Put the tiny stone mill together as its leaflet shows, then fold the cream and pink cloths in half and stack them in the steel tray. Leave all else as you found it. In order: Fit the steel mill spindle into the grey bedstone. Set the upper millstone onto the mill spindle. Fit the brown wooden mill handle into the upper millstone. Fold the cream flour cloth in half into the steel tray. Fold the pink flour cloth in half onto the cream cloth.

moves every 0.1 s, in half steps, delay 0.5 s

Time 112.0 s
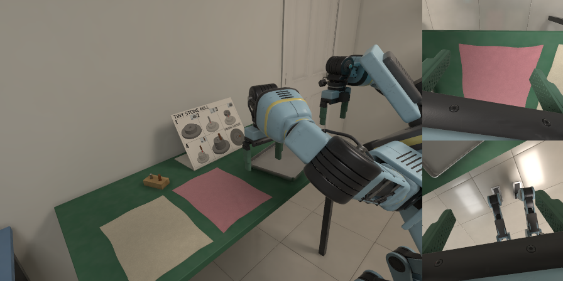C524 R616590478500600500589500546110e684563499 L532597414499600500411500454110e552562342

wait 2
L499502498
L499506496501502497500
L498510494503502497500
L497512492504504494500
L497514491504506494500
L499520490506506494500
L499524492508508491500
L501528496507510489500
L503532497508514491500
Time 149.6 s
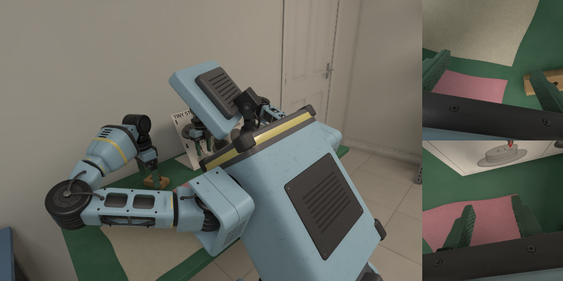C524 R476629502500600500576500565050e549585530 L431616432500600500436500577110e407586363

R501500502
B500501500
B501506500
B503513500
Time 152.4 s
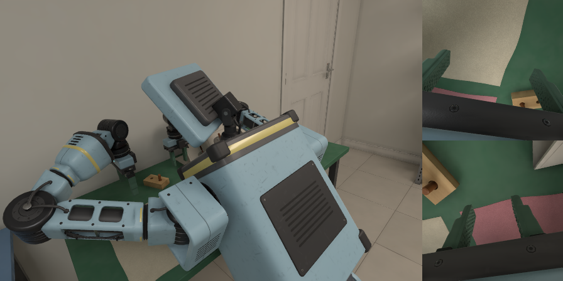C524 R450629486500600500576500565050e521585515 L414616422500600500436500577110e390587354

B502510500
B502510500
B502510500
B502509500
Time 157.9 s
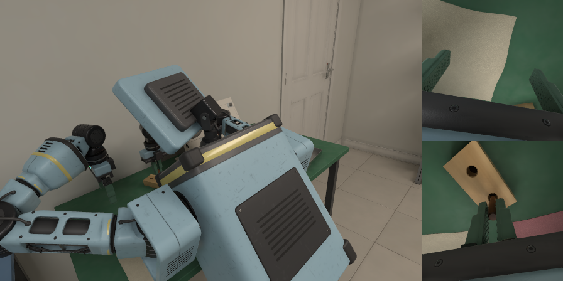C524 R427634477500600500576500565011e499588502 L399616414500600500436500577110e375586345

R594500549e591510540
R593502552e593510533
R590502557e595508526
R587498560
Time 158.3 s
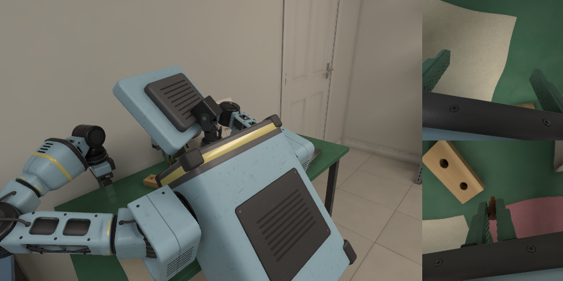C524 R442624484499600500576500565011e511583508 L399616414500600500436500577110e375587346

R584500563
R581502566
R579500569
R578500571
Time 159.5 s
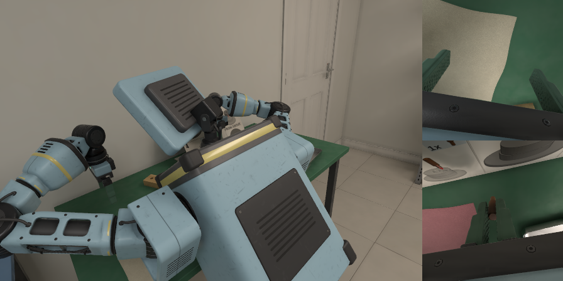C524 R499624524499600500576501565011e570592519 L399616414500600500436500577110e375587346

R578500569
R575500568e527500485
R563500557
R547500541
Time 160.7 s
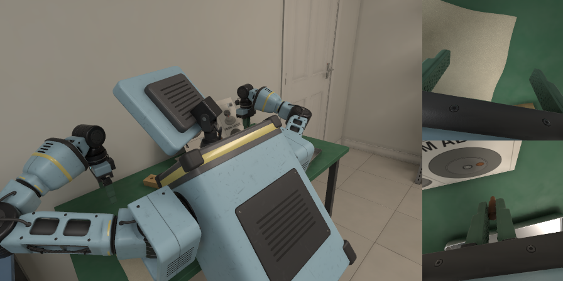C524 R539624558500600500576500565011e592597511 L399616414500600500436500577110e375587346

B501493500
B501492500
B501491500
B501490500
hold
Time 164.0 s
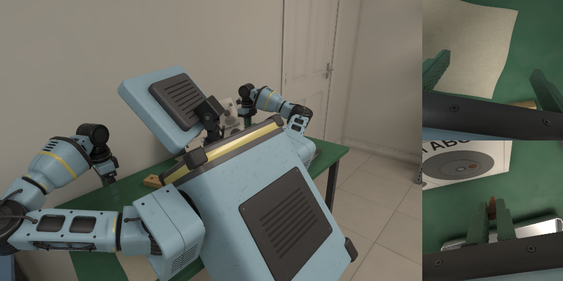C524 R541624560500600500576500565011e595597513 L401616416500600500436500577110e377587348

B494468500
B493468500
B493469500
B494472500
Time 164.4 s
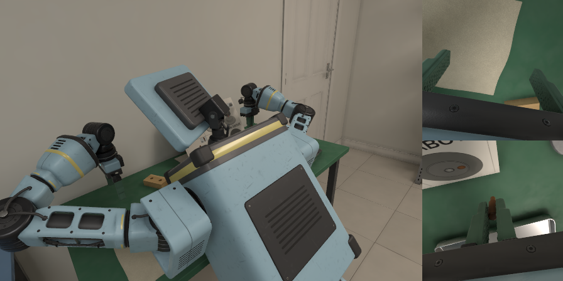C524 R546624563500600500576500565011e600597516 L406616419500600500436500577110e382587351

B495476500
B496482500
B498488500
B499495500
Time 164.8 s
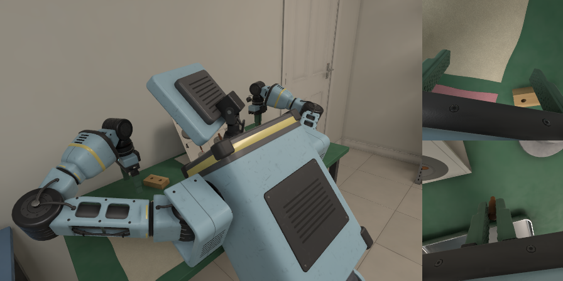C524 R559624570500600500576500565011e612597523 L419616426500600500436500577110e395587358

hold
hold
hold
hold
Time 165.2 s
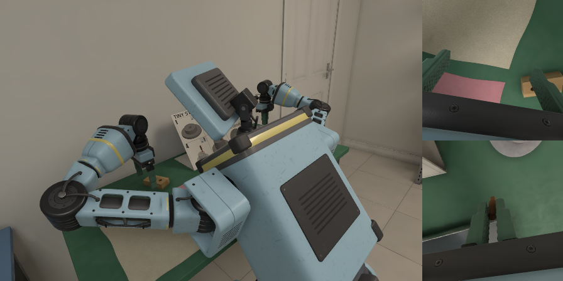C524 R569624576500600500576500565011e622597528 L429616432500600500436500577110e405587363

R497500524
R494500552
R492502578
R491502594
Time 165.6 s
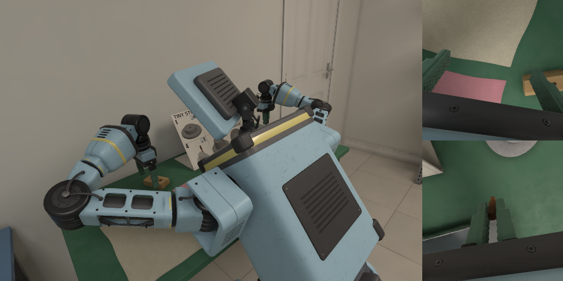C524 R569624576500600500576500565011e623597529 L430616432500600500436500577110e406587364

R490502592
R490502583
R493508568
R495522544
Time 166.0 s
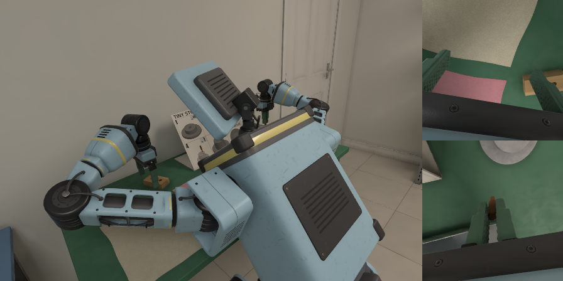C524 R569624581500600500576501565011e620596531 L430616432500600500436500577110e406587364

R499524523
R501512510
hold
hold
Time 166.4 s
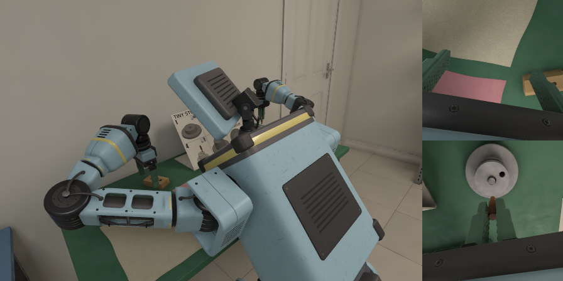C524 R567625601499600499576501565011e603593537 L430616432500600500436500577110e406587364

hold
hold
R502510499
R504518499
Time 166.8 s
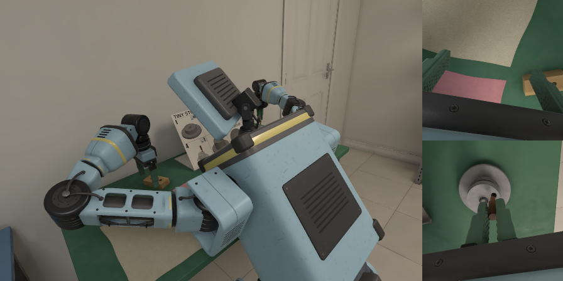C524 R567628607500600500576500565011e596593538 L430616432500600500436500577110e406587364

R504524501
R501524502
R500522500
R500518500
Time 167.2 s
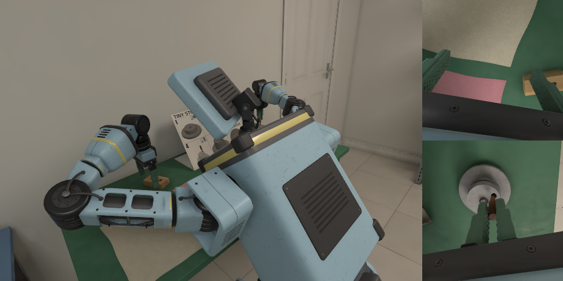C524 R567628607500600500576500565011e596593538 L430616432500600500436500577110e406587364

R500510500e504494501
Re502492499
hold
hold
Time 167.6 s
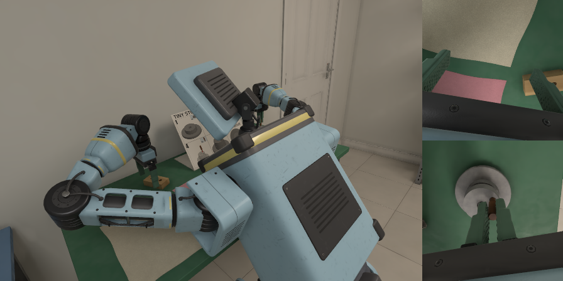C524 R568634607500600500576500565011e597596538 L430616432500600500436500577110e406587364

R501502502
hold
hold
hold
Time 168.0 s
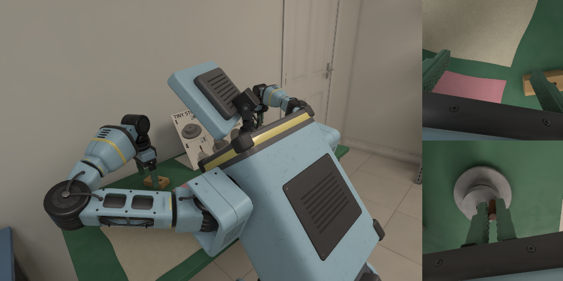C524 R568635607500600500576500565011e598596538 L430616432500600500436500577110e406587364

R500500500
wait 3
R500502500500500500510 L500502500
R500500500500500500519 L502504499500500500495
R500488500 L504506499
R499470496500498500506 L503506497500500500493
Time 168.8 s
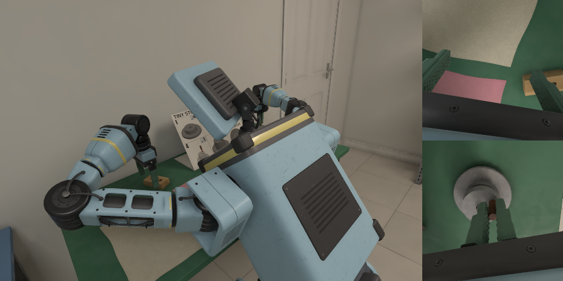C524 R568635607500600500576500565011e598595538 L430616432500600500436500577110e406587364

R485452473500492500500 L503506497
R469444449500484500500 L504506499500500500497
R457462426500476500500 L504506499
R449490409500470500504 L504506499500500500496
R445502404498470501500e537508490 L504508499
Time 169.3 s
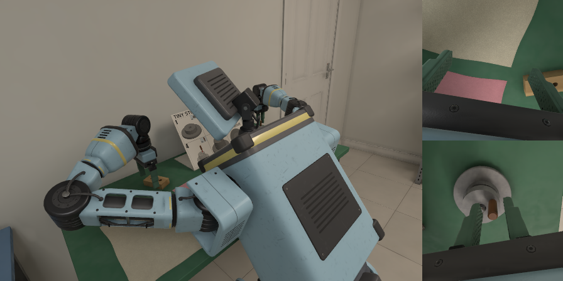C524 R568634607500600500576500565030e598595538 L430617432500600500436500577105e406587363

R445504404498470501500e522502495 L504508499500500500497
R445504402497468499500e513502496 L503506497
R443504403497468499504e502502499 L504506499500500500496
R443502403498470501500e494500502 L504506499
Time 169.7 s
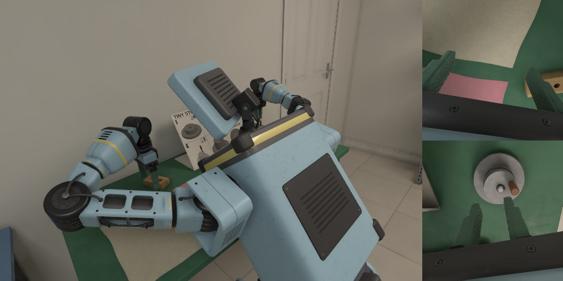C524 R561624597500600501568500574031e603593537 L431618432500600500436500577098e406588363

R443504403498470501500e491500503 L504506499500500500496
R443504403498468501500e481498506 L506506498
R443502403498468501504e473494507 L506508498500500500497
R443504403498470501500e463490508 L504508499
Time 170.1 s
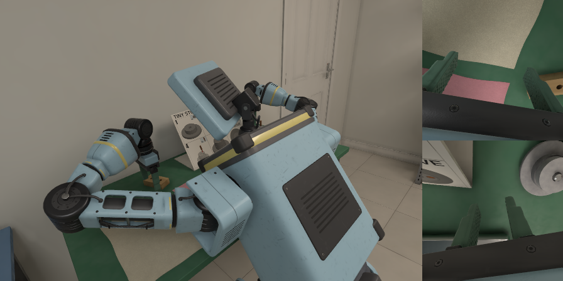C524 R549624576500600501548499587035e609594535 L432619431500600500436500577091e406588363

R443504403498470501500 L503506497500500500496
R443502403498468501500 L504504499
R443502405497468499504 L504506499500500500497
R443502405497470499500 L504508499
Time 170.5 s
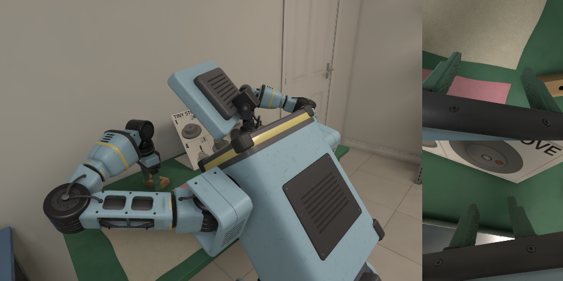C524 R537625555500600501527499596039e607594536 L433621431500600500436500577083e405588362

R443504405498470501500e429484502 L504508499500500500496
R445502404499468503500e425480497 L503506497
R445502404498470501504e418482493 L503506497500500500496
R443502405498470501500 L504506499
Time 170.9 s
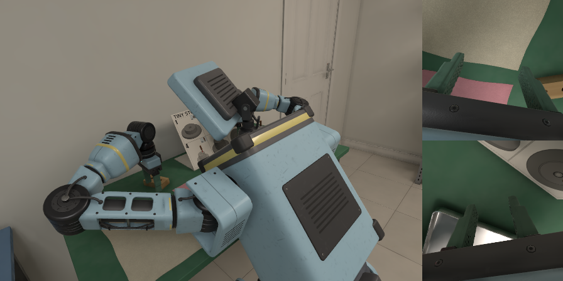C524 R524625534500600501503499600043e597592538 L434622431500600501436499577076e405589362

R443502405500470500500 L504506499500500500497
R444502407500470500500 L504506499
R444502407498468501504 L504508499500498500496
R443502405498468501500e405486460 L504508499
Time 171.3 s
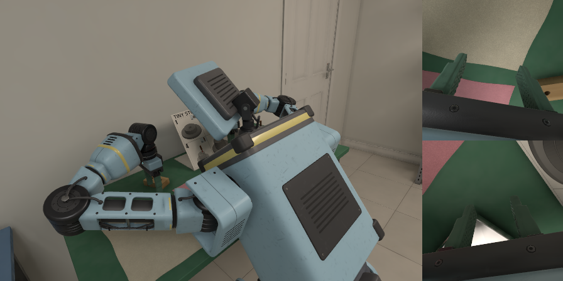C524 R511626513500600500480500598047e581589539 L435624430500600500436500577069e405590362

R447502408500470500500 L504506499
R456502424501476502500 L503504497
R467502444499482503500 L502504499
R484500470498490501500 L503502501
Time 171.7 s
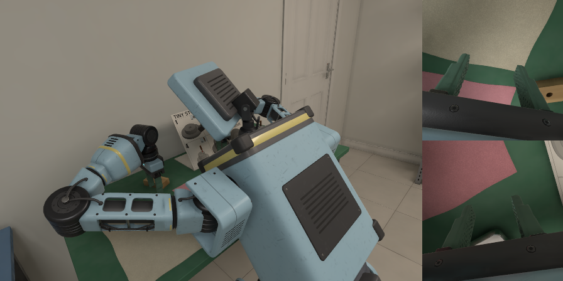C524 R498626493501600500458500591051e560586535 L435625430500600500436500577062e405590362

R495500491
hold
hold
hold
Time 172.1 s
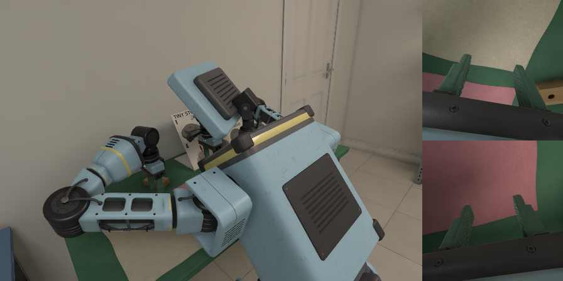C524 R487627473500600501439500579055e541584526 L436626429500600500436500577058e405590362

B499503500
B497508500
B495513500
B493518500
B492523500
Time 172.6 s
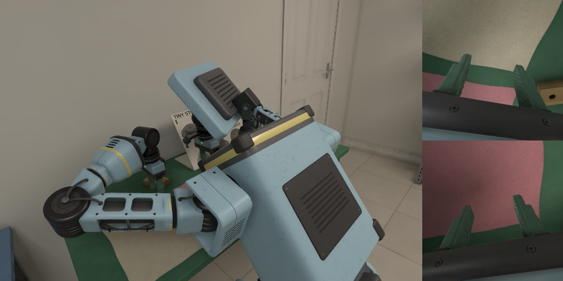C524 R484627469500600500436500577055e537584524 L436627430500600500436500577058e405591362

B490527500
B489530500
B488533500
B487535500
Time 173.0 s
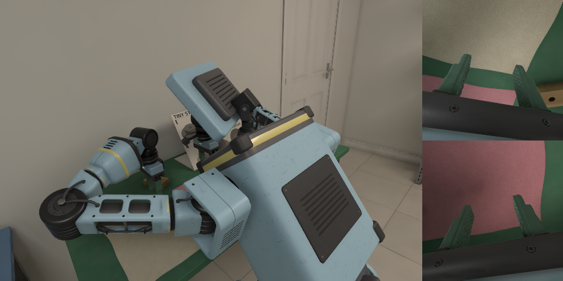C524 R483627467500600500436500577055e536584521 L435627427500600500436500577058e404591359

B487536499
B487536499
B487535500
L500500500 B487533500
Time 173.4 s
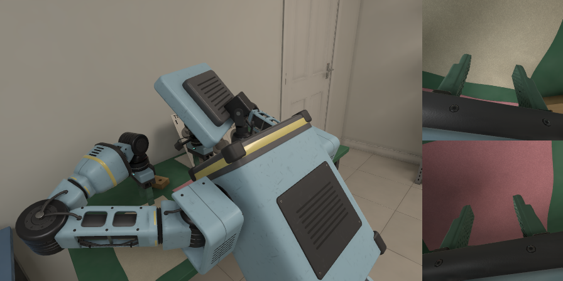C524 R477627456500600500436500577055e530584510 L429627416500600500436500577058e398591348

B488531500
B490528500
B491524500
B493519500
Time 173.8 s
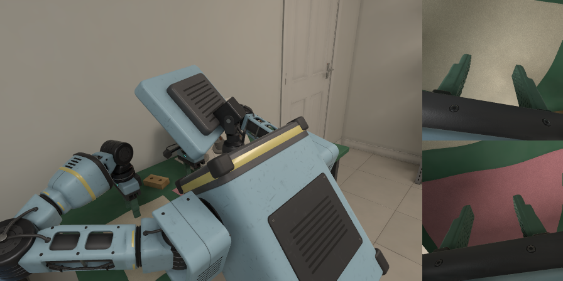C524 R469627441500600500436500577055e522584496 L421627402500600500436500577058e389591334

B495515500
B496510500
hold
hold
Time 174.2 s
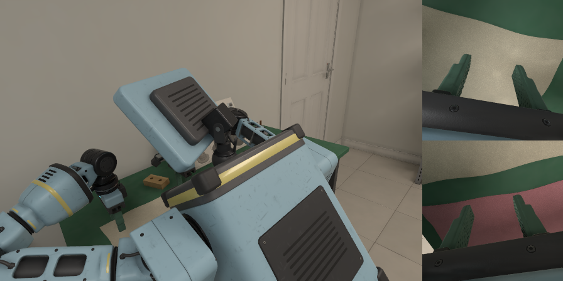C524 R462627428500600500436500577055e514584483 L413627388500600500436500577058e382591321

hold
hold
hold
hold
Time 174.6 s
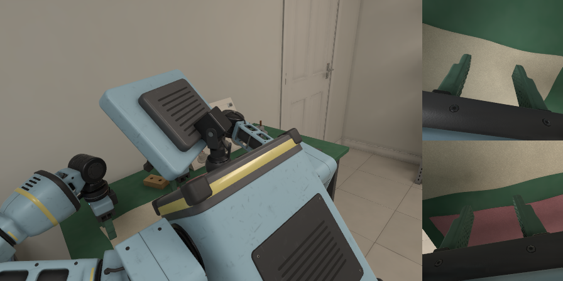C524 R458627422500600500436500577055e511584476 L410627382500600500436500577058e379591314

hold
R494522496 L509520508
R486546490 L518544515
R480568485 L524568522
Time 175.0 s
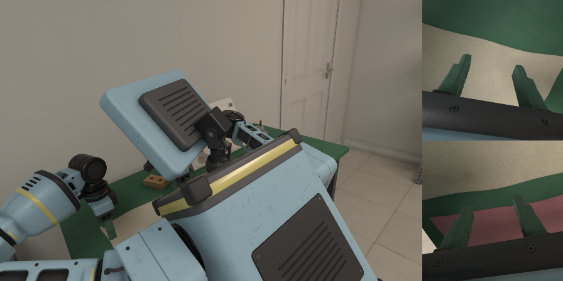C524 R458627422500600500436500577055e511584476 L410627382500600500436500577058e379591314

R478580484 L528580522
R485578488 L520576517
R494564494e491528499 L511562507e499518509
R497540499 L504540501
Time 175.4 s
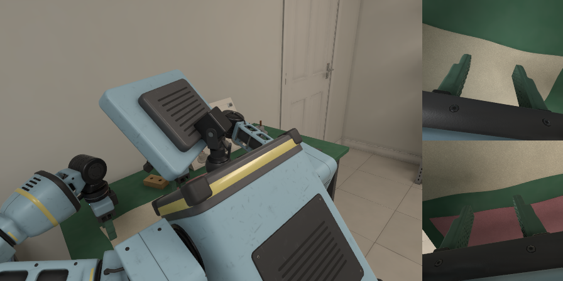C524 R458628422500600500436500577055e510585476 L411628383500600500436500577058e378591315

R499520498 L502520499500502500500
R500508500 L500510500
hold
L500502500499500498497
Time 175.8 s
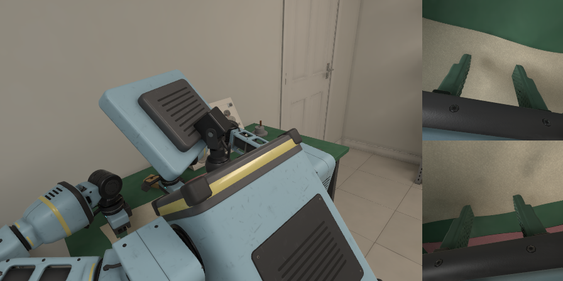C524 R454645419501600500436500577055e505594475 L416644387500600500436500577058e377597321

R500502500
L500504500
hold
hold
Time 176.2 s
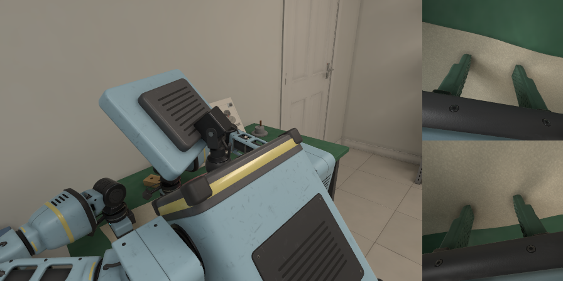C524 R453650418500600500436500577055e505596475 L416650387499600500436500577057e377598321

hold
R500504500
R500506500
hold
L500506500
hold
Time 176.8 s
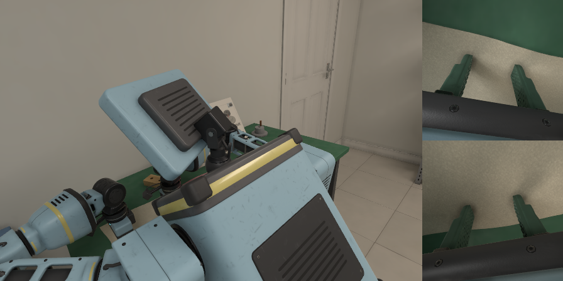C524 R453650418500600500436500577055e505596475 L416650387499600500436500577055e377598321

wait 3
L500506500500500500500
hold
L500504500
R500508500500500500495 L500504500499500498495
hold
R499506503500500500495 L500506500500500500495
R499506503 L500506500500500500495
R499506503500502500495 L500506500500500500495
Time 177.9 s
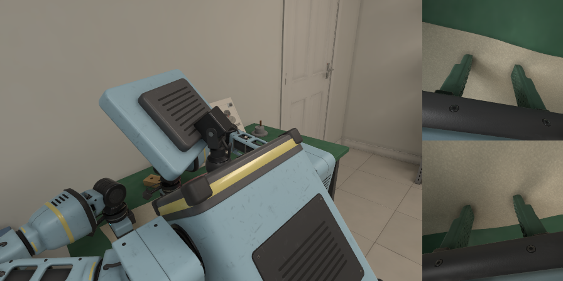C524 R453650418500600500436500577055e505596475 L416650387499600500436499577055e377598321

L500506500500500500495
R500506500500500500495 L498504501499500498495
L498506501499500498495
R500506500500500500495 L498506501500500500495
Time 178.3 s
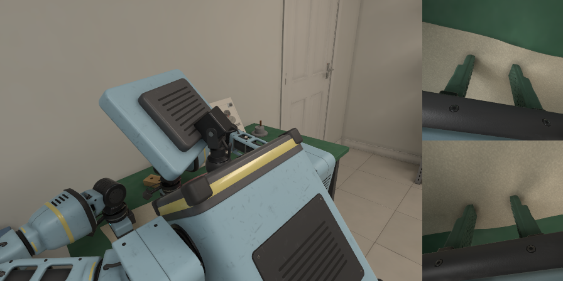C524 R453650418500600500436500577048e505597475 L416650387499600500436499577046e377598321

L499504498500500500495
R499508503500500500495 L499506498500500500495
L500506500500500500495
R499506503500500500495
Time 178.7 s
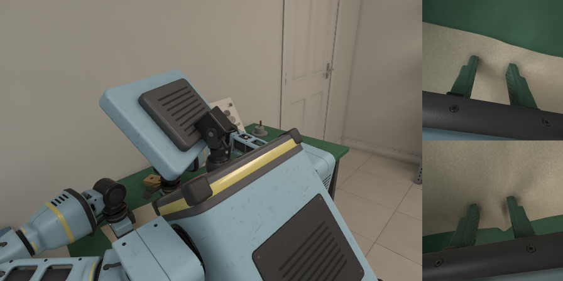C524 R453650418500600500436500577039e505597475 L416650387500600500436500577037e377598321

L498506501500500500495
R499506503500500500495
L498504501500500500495
R501506502500500500495
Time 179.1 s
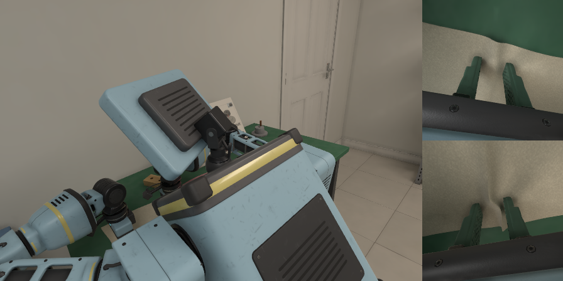C524 R453650418500600500436500577030e505597475 L416650387499600501436499577028e377599321

L498506501499500498495
R500508500502500499495
L498506501500500500495
R501506502500500500496
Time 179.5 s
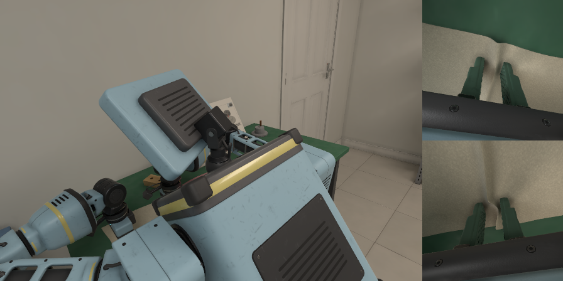C524 R453650418500600500436500577022e505597475 L416650387499600501436499577019e377599321

L500504500500500500497
R499506503499500498497
L499506498500500500497
R500506500500500500497
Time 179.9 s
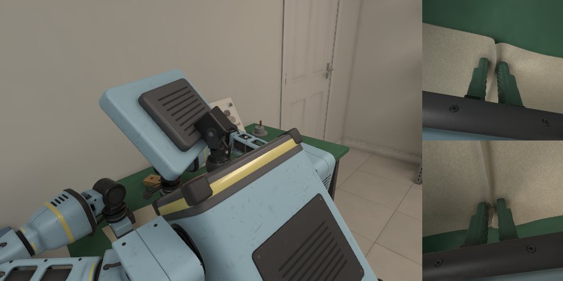C524 R453650418500600500436499577013e505597475 L416650387500600500436499577011e377599321

hold
hold
hold
hold
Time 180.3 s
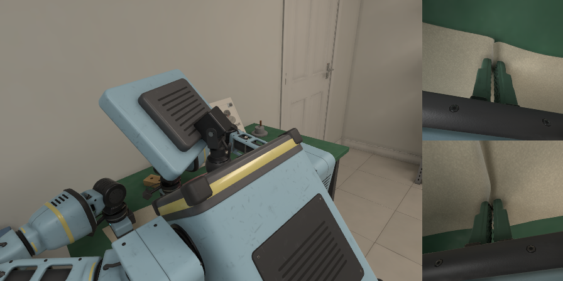C524 R453650418500600500436500577005e505597475 L416650387499600501436499577002e377599321

R502508499500502500504
hold
hold
R500508500499500498500
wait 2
R502484499 L499482498
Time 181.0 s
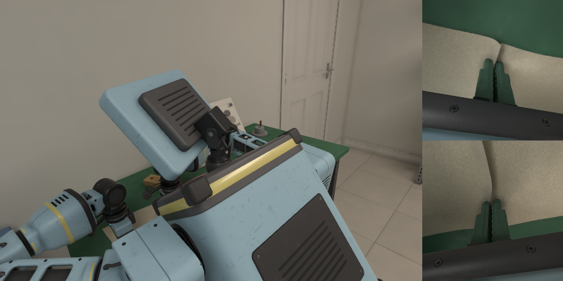C524 R453650418499600500436499577002e505597475 L416650387499600501436499577002e377599321

R502458499 L500454500
R501426502 L498426501
R501408502 L498408501
R500400500 L498400501
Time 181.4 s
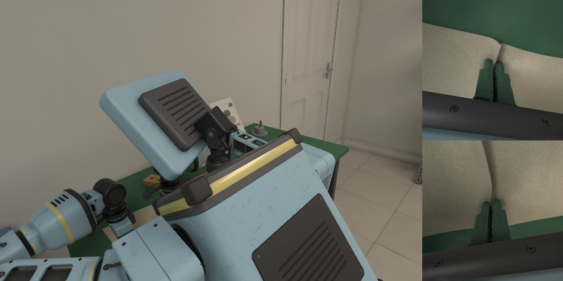C524 R453650418500600500436500577002e505597475 L416650387499600501436499577002e377599321

R500400500e503440484 L500400500e509450510
R501400502 L501400502e510450511
R502402506502500499500 L500400506498498501500e511452522
R503410522502498499500 L503408522e514450535
